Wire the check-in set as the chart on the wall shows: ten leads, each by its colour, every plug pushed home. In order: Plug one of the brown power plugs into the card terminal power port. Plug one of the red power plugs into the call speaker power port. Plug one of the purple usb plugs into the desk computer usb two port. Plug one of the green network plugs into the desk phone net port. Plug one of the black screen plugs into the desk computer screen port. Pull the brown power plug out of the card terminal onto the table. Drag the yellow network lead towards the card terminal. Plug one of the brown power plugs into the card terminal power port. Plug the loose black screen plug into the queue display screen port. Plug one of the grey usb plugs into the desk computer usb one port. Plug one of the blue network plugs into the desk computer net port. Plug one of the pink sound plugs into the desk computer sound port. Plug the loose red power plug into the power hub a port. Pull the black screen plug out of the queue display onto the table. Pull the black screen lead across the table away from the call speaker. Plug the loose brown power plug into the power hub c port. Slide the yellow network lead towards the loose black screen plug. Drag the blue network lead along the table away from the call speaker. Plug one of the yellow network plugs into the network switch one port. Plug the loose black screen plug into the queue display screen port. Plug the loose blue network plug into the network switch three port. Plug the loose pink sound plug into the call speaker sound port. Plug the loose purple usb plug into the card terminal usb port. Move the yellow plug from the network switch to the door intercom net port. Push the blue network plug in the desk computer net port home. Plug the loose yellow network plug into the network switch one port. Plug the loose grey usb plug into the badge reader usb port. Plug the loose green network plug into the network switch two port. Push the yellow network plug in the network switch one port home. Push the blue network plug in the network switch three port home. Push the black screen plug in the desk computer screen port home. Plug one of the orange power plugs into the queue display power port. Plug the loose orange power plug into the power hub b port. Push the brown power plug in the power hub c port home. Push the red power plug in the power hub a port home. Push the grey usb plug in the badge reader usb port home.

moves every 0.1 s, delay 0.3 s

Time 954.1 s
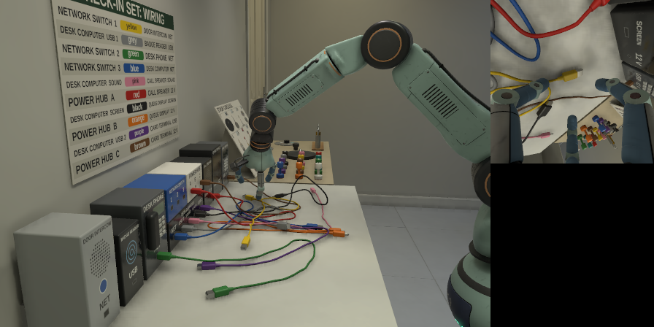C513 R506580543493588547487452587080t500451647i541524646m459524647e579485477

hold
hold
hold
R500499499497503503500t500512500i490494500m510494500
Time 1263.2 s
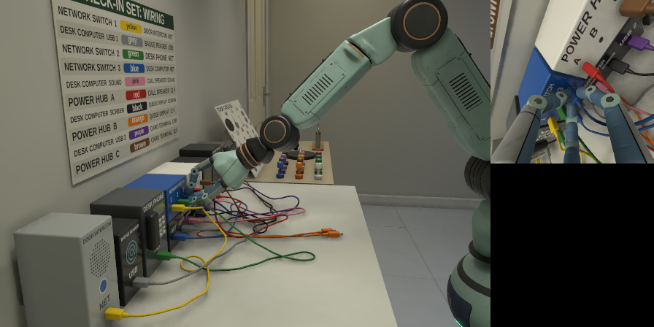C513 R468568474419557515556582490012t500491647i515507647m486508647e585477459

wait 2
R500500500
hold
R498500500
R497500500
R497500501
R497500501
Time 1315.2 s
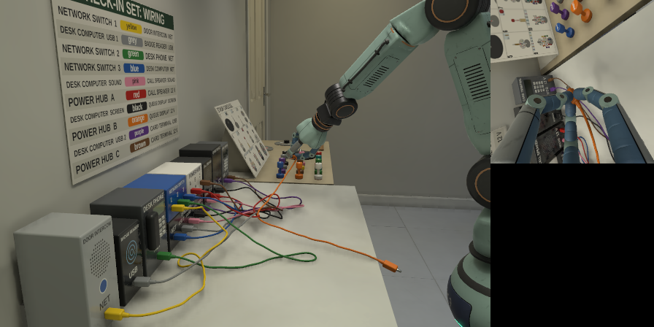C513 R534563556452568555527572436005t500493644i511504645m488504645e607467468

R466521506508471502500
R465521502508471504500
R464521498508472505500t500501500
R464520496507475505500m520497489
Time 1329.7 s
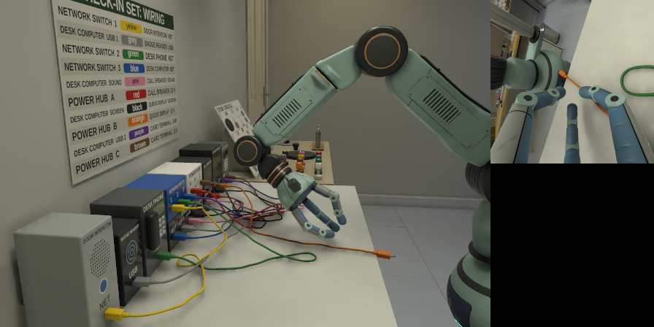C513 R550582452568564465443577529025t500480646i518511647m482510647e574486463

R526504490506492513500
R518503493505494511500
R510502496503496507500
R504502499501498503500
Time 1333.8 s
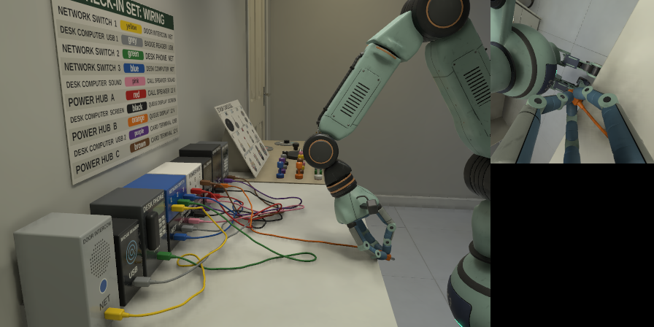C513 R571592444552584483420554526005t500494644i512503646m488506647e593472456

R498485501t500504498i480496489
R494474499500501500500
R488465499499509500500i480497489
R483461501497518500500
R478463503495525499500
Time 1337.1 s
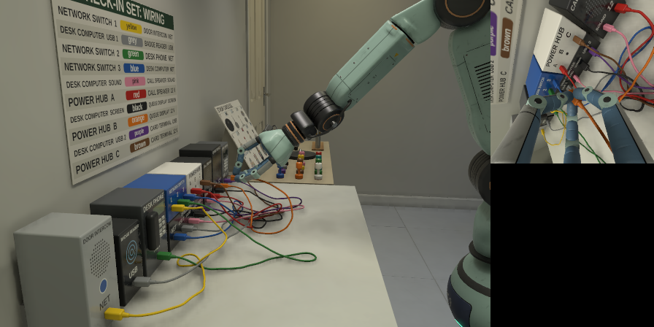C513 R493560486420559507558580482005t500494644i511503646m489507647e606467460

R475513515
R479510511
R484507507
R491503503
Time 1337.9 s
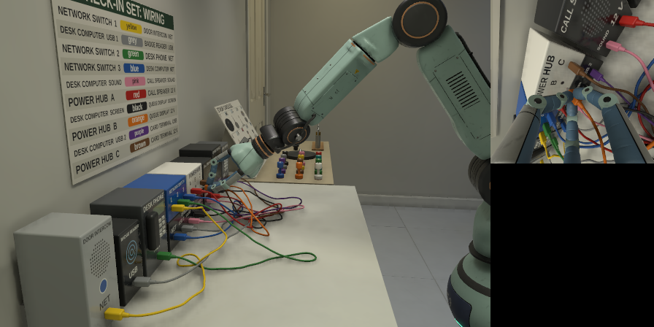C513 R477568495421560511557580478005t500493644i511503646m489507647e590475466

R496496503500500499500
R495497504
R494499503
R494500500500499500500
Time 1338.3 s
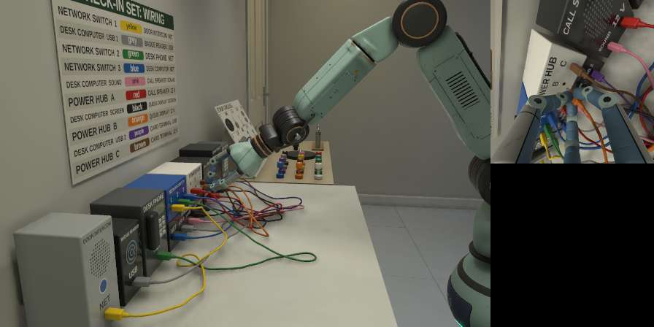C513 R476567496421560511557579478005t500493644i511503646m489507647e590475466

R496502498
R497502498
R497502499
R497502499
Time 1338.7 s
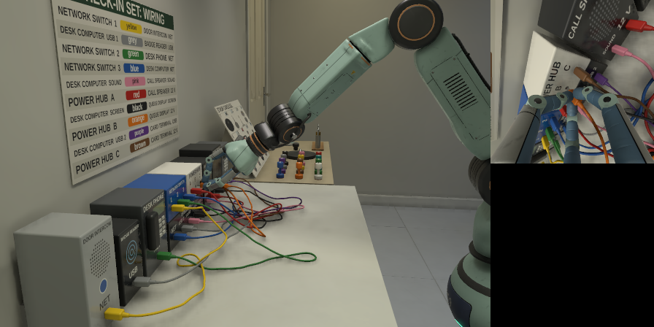C513 R474567496421560511557579479005t500493644i511503646m489507647e588476467

R497501500
R497500500
R497500500
hold
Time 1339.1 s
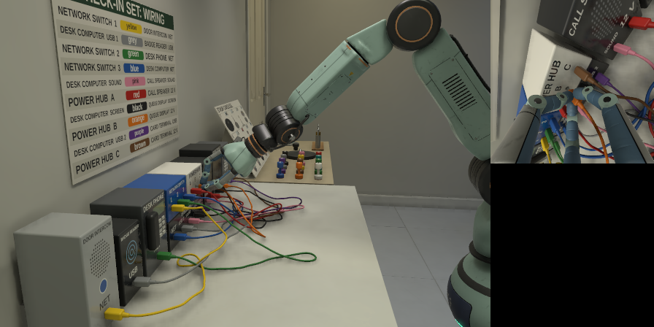C513 R473568496421560511557579479005t500494644i511503646m489507647e587477467

hold
R497500500t500502499i473495484m526491483
Rt500507496i468492478m531488477
R496500500t500508496i467492477m532487476
R495501501i469493479m531488476
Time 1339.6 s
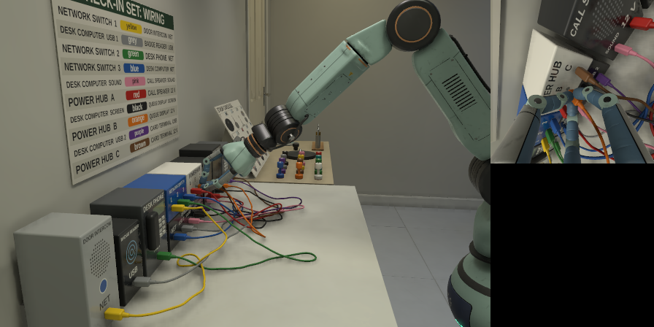C513 R473568496421560511557579479005t500494644i511503646m489507647e587477467

R494501501t501506497m531489478
R492501501
R491501501i469493479
R490501501t501504498i468493479
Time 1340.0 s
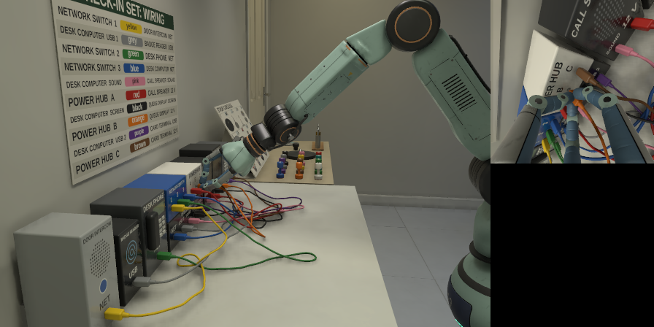C513 R472568496421560511557579479004t500495643i511503646m489507646e587477467

R489501501i468493479m530487478
Rt501504498
R492501501t500513492i474487482m526483481
hold
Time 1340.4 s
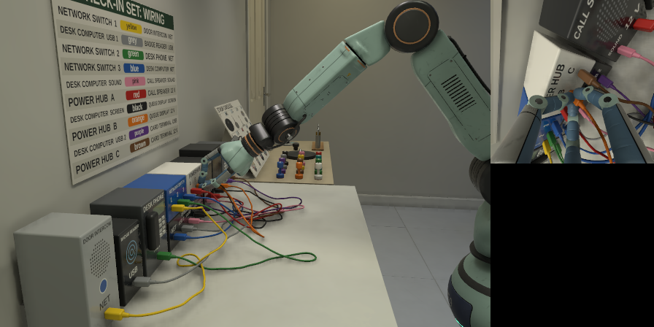C513 R470567497421560511558579479004t500496643i511504646m490508646e586478467

R495501500t500512492
R500502499t500510493i473489482
Ri473490482m526484480
Ri473491482m526485480
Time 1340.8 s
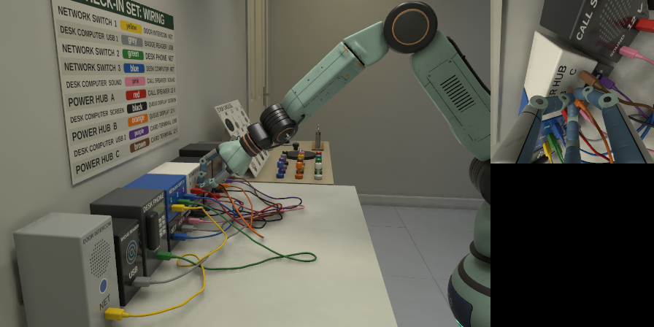C513 R470567497421560511558579479002t500498642i512502645m489507646e585478467

hold
hold
Rt500506497i485495493m514492492
R499500499t500500501i499500500m501500500
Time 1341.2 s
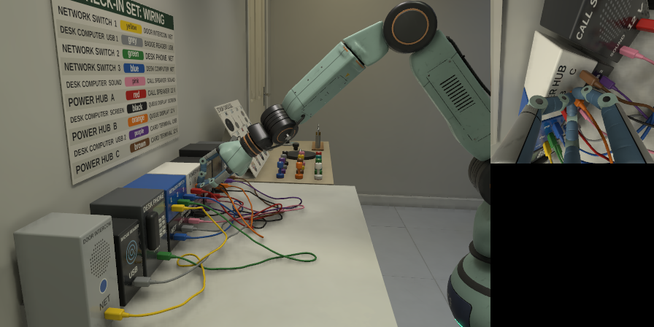C513 R470567497421560511557579479003t500497642i512502646m489506646e586478467

Rt500498500i502501500m498501500
R500499500t500496500i503502500m497502500
R501496500t500496499i502502499m497501499
R502493499t500497500
R505491499i502500499
R508490498t500496502i500501500
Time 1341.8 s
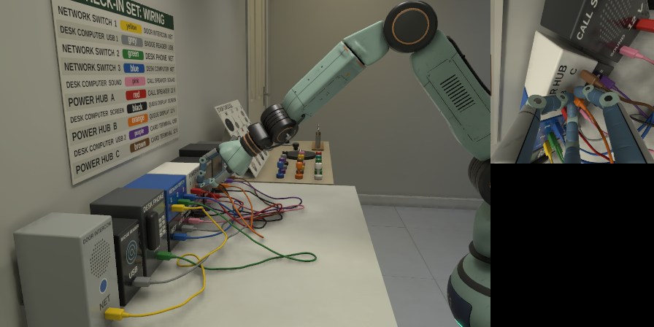C513 R470566497421560511557579479009t500493643i515504646m486508646e586477467

R512490498t500494503i500503501
R514491497t500493503i499504501
R510496498t500495502
Rt500497501
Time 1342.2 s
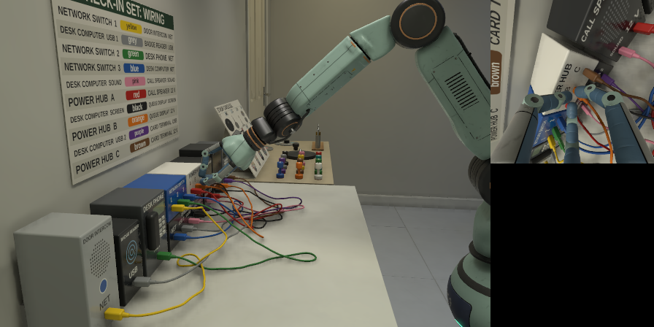C513 R475562496421560511557579479015t500488645i515506646m485508646e591474466

Rt500498501
R500500500
R501499501
R507498505504499500500
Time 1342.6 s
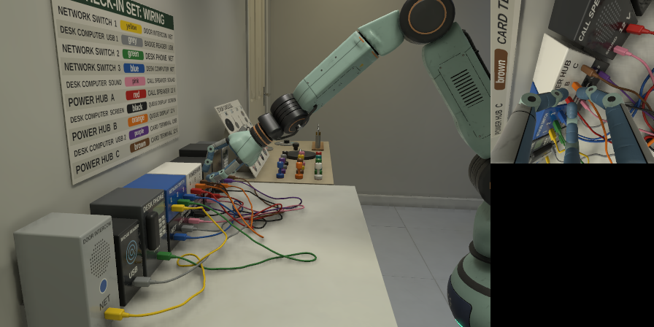C513 R476561496421560511557579479017t500484646i515508646m485508646e593473465

R512498511508497501500
R512501517
R508507519502499500500
R502512516
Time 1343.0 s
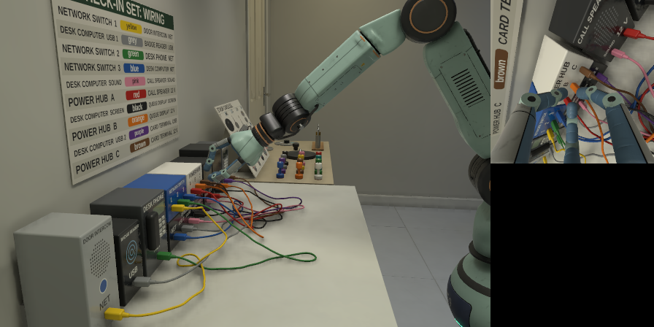C513 R480560499420559513557581486018t500483647i515508646m485508646e595472465

R499514511
R495513507
R492511503t500504500i497499501m503498501
R493507501
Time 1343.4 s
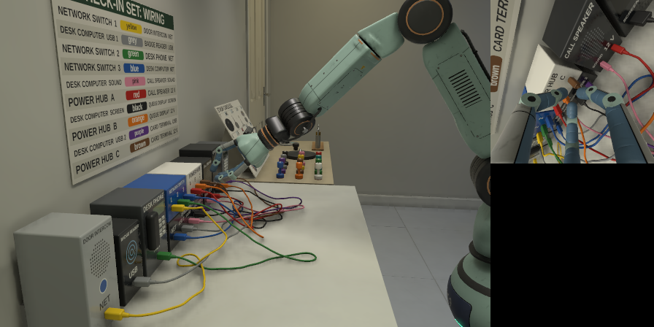C513 R481565505420559513557581487018t500483647i515508646m485508646e593474468

R496503500t500501500i499500500m501500500
R497500500t500506497i493496496m507496496
R497500501t500501500i499499500m502499500
R496500501t500500501
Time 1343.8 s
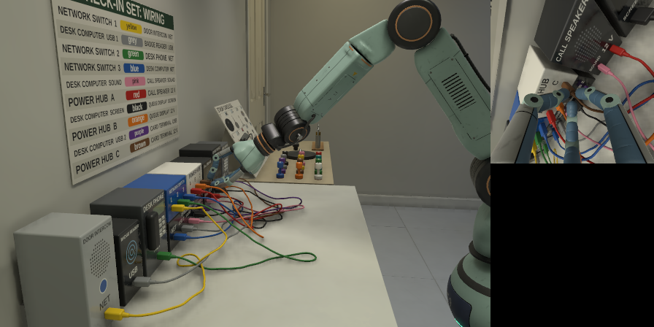C513 R478568506420559513557581487013t500487647i512507647m487507647e589476469

R496500501
R496500501t500499500m499501500
R496500501
R495500501
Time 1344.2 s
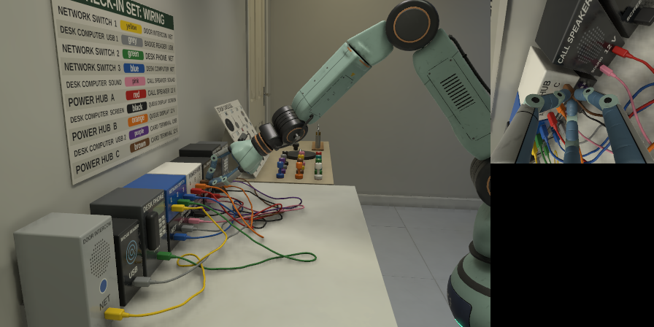C513 R477568506420559513557581487010t500488647i511506647m489506647e588477469

R495500501
R495500501i499500499
R496500501m502498500
R497500501
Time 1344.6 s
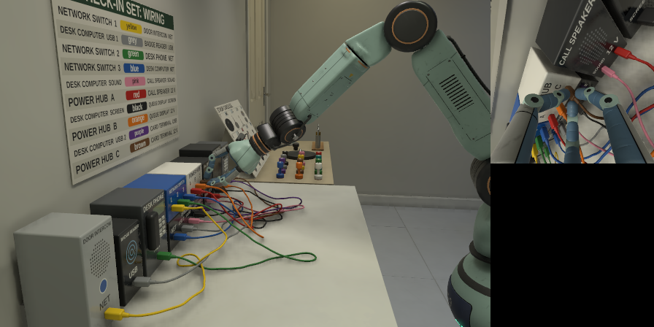C513 R475568506420559513558581487013t500487646i513507647m487508647e587477470

Ri497499499m503498499
Rm504498499
R499500500m504498498
Ri497499499
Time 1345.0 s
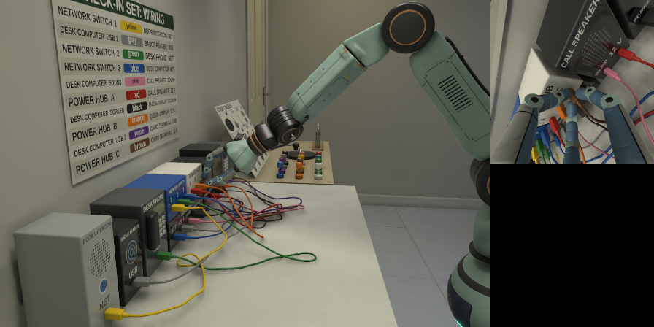C513 R474568506420559513557581487012t500487646i513507647m487507647e587478470

Ri496499499m505498498
hold
Rm505498498
Rt500504500i497499499m504499498
Ri498499499m502499499
Rt500505500i499500499
Rt500505500m502499499
Rt500501500i497499499m503499499
Rt500507495i487493493m513493493
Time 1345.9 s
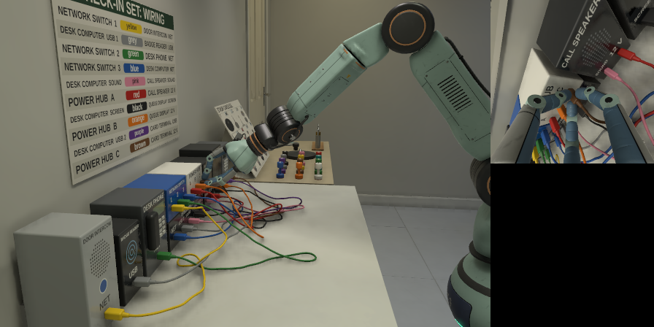C513 R474568506420559513557581487010t500492647i513507647m487507647e587478470

Rt500514490i478487485m522488485
R500501500t500519487i473485480m528485479
Rt500516490i473486481
R500501500m527487481
Ri474488482
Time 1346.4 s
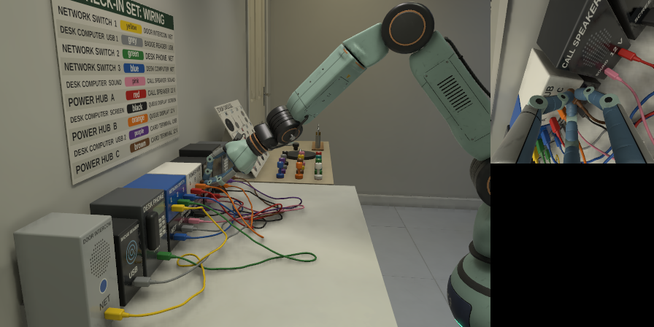C513 R474568506420559513557581487004t500495644i511505646m488505646e586478470

R499501500
R498501501
R497501501
R496501501
Ri473488481
R495502501
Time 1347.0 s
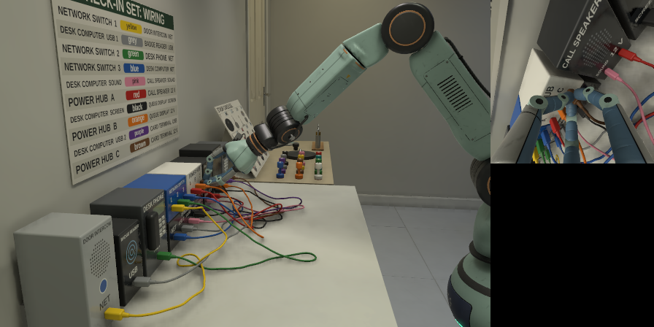C513 R474568506420559513557581487004t500495644i511505646m488505646e586478470

R494502501
hold
R495502501t500513492m527488481
hold
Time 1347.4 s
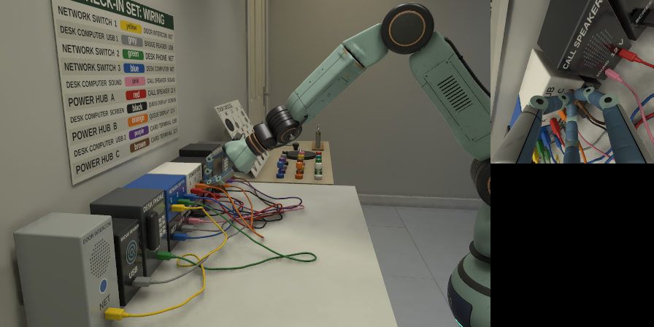C513 R473568507420559513557581487004t500496644i511506646m488506646e586478470

hold
R494502501
R493502501
R493502501
Rt500512493i473488482m528488481
R496502501
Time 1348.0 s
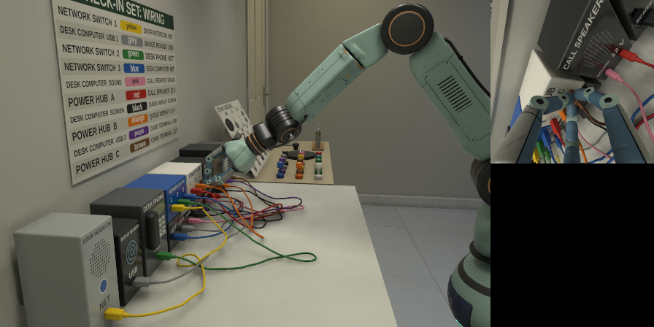C513 R473568507420559513557581487004t500497644i511506646m488506646e586478470

R498502500t500509495i479491487m522491486
R499501500t500503498i492497496m508497496
R499501500t500499500i501501500m499501500
R500500500t500497500i502502500m498502500
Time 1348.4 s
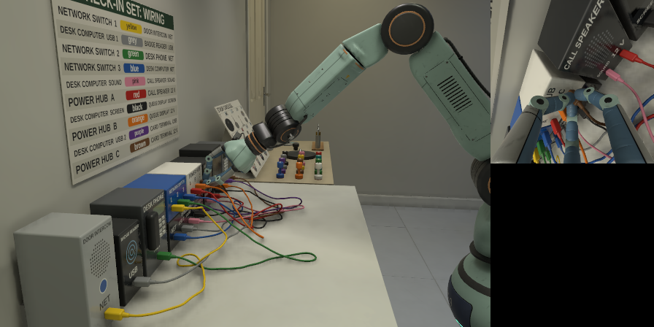C513 R473568507420559513557581487004t500497644i511506646m488506646e586478470

R500499500t500497500i503502500m497502500
R501496500
R503492499
R507489499t500495501i499500500m501500500
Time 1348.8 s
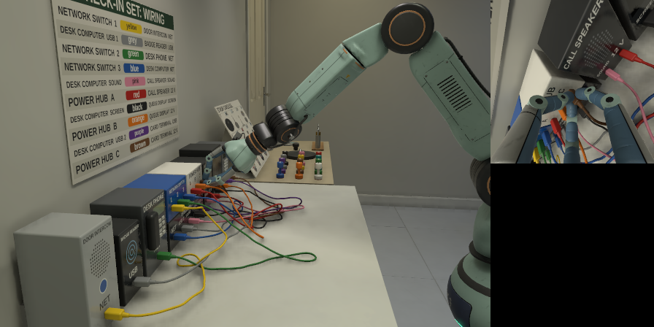C513 R473567506420559513557581487009t500494644i514507646m486508647e586478470

R509488498t500493502
R506493499t500493502i499500500
hold
hold
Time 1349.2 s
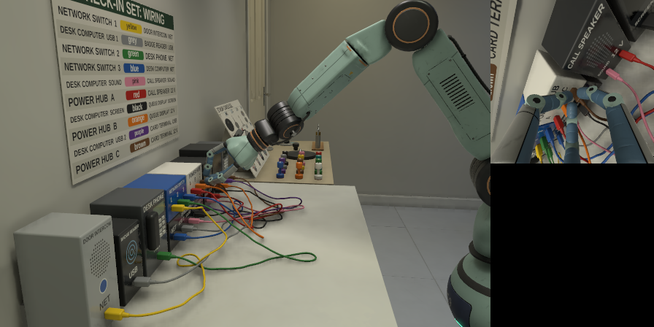C513 R475564506420559513557581487014t500490645i515508646m485509646e590475469

Rt500499500
R501499498
R506496488498500500500t500499500
R511493478496500501500
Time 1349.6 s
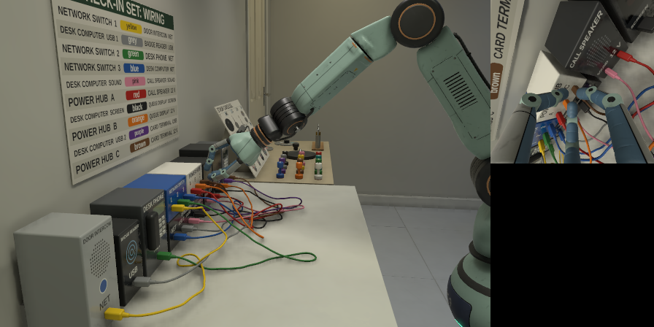C513 R476563506420559513557581487016t500485646i514508646m486508646e591475468

R509494471496500501500
R502498469496500501500
R497504471497500500500
R496509475
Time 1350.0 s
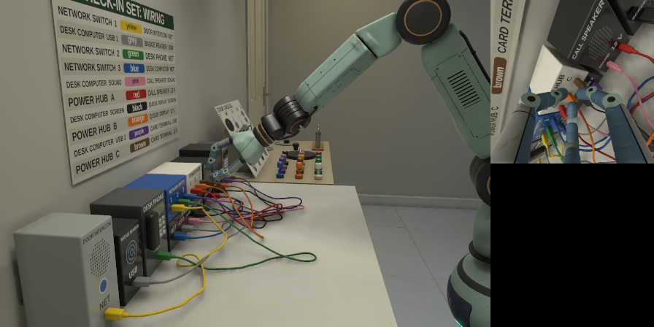C513 R479560500420558511556581484017t500484646i514508646m486508646e595472465

R495511482
R495513490
R493513495
R491511498t500503500i497498500m503498500
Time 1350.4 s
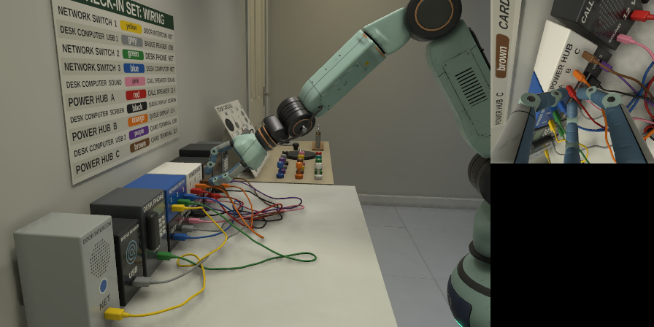C513 R478563487419559509556580481017t500484646i514508646m486508646e594472463

R493507500t500505498i494496497m506496497
R496503501t500503500i498499500m502499500
R498500501t500506498i493496496m508496496
R497500501t500500501i501501501m499501501
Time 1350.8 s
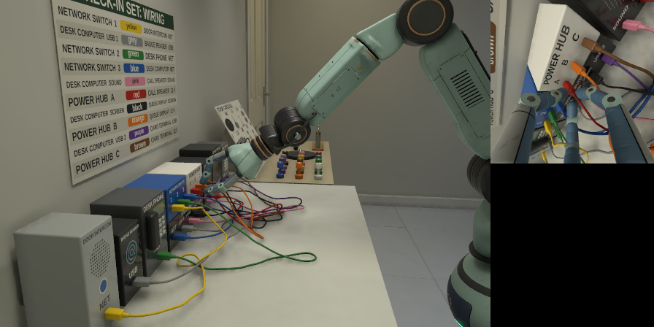C513 R475568486420559509557580481014t500485646i513507646m487507646e589475463

R496500501t500505497i493496496m508496496
R494500501t500502499i496498499m504498498
R495500501t500497502i503502503m497502503
R494500501i505502503m496502503
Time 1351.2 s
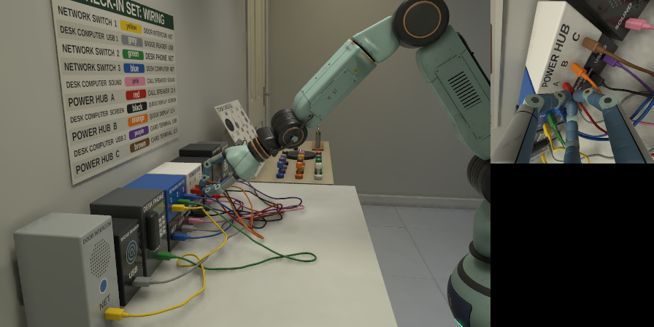C513 R474568486419559509556580481005t500489645i509505645m491505645e589475464

R493501501i505502503m495502503
R494501501m496500502
R494500501
R495500501
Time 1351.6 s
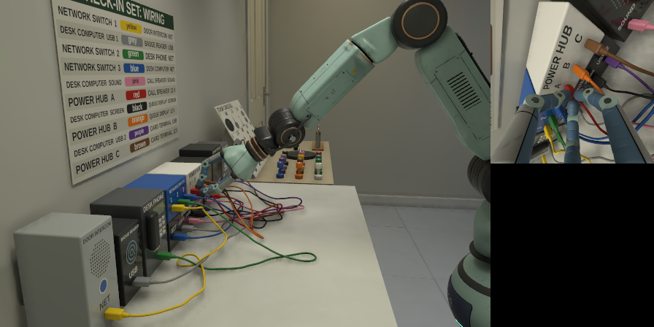C513 R472568486420559509557580481010t500488647i511507647m490508646e588476464

Ri499499499m501498499
R498501501i498499499m502499499
Rt500506500i497498499m507496499
Rm503499499
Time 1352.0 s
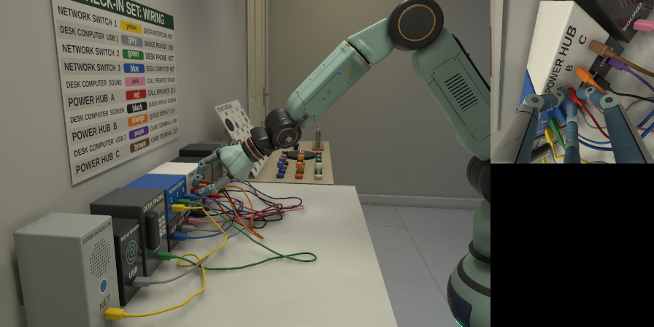C513 R470568486420559509556580481014t500487647i514508648m486508648e587477464

Rt500506500i498499499
Rt500504498i493496497m509496496
R500501500t500512493i482490490m520490489
Rt500519488i474485482m528485481
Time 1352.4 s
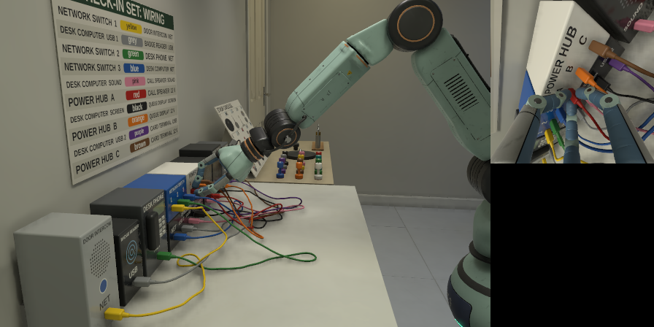C513 R470568487419559509556580481010t500491647i513507648m487506648e586477464

Rt500520487i471484479m530484478
hold
R499502500
hold
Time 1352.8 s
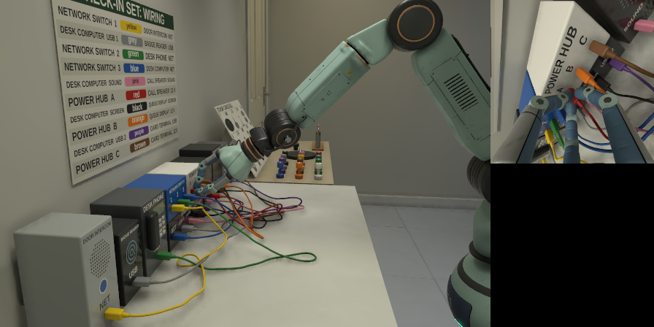C513 R470568487419558509556580481005t500495646i512504647m489505647e586477464

R498502500
R497502501
R496502501
R495502501
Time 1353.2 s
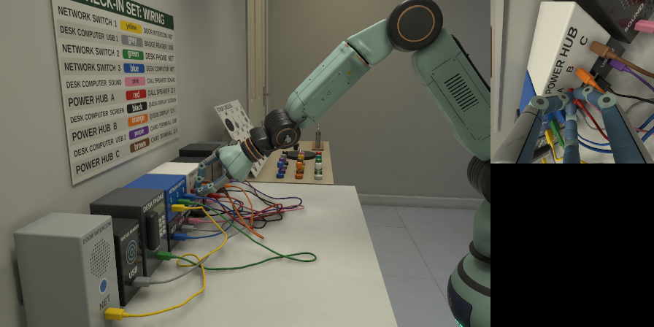C513 R470568487419558509556581481004t500495645i512504647m489504647e586477464

R494502501
R493502501
R493502501
hold
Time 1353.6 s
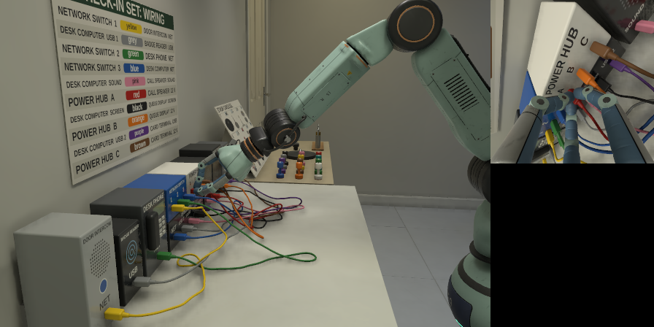C513 R470568487419558509556580481003t500496645i512504647m489505647e586477464

hold
hold
R494503501
R494502501
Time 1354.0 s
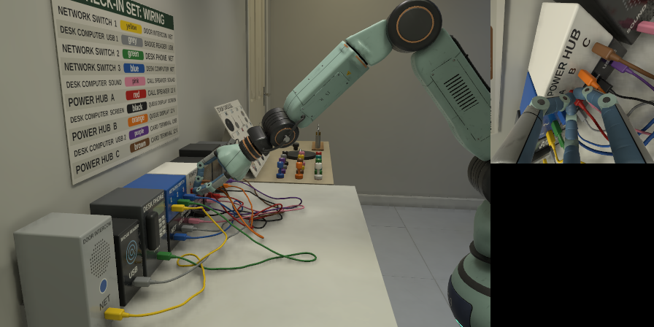C513 R469567487419559509556580481002t500498643i512504647m489505647e586477464

hold
R494501501
hold
R494502501
hold
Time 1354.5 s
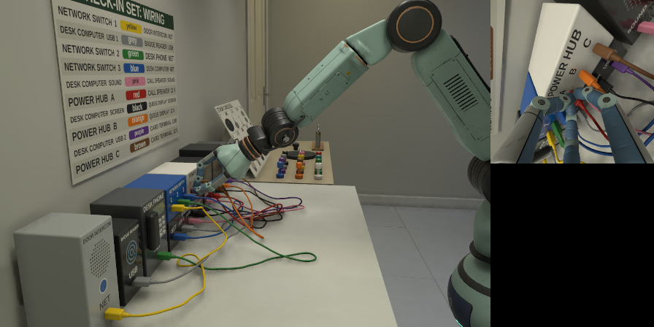C513 R469567487420559509556580481001t500499643i512504646m489505647e586477464

R494502501
hold
Rt500513491i472487480
Rt500510494i478490486m523488485
R496502500t500503498i492496496m509496496
R497503500t500499500i501500500m499501500
R498502500t500497500i502502500m498502500
R499502500t500495500i504503500m496503500
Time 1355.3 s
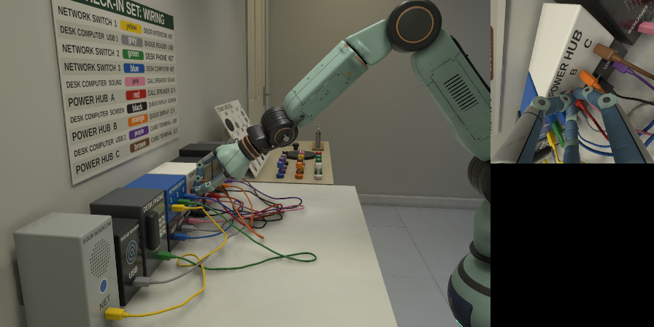C513 R469567487420559509557580481001t500499643i512504647m489504647e586477464

R500500500t500488502i505505500m497504499
R501498500t500486503i505506500
R503495499t500491502i504506500m500501499
R505492499t500496502i503504501m501500500
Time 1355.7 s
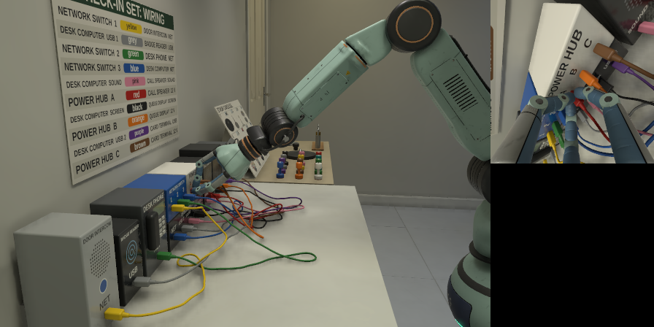C513 R469567487420559509556580481008t500494643i514505646m485506647e586477464

R511490498i501502501
R515489497t500500501i497498501
R511492498i497497500
hold
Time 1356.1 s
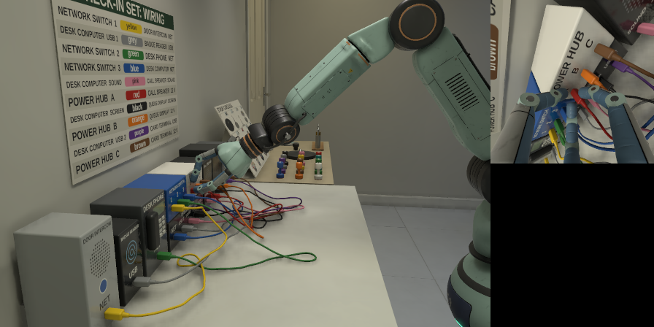C513 R470565487419559509556580481021t500483646i518511646m485508647e589475464

hold
hold
R508493492t500496500i503502500m497502500
R515485484500499499500
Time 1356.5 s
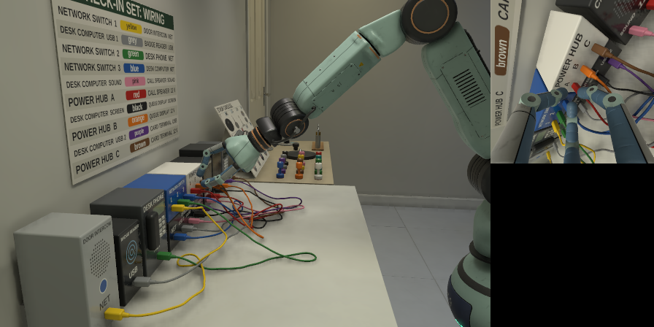C513 R474562486419559509556580481018t500483647i515509647m485508647e592473463

R517482471499499498500
R514484458499498497500
R509488447499496496500
R506492441499495495500
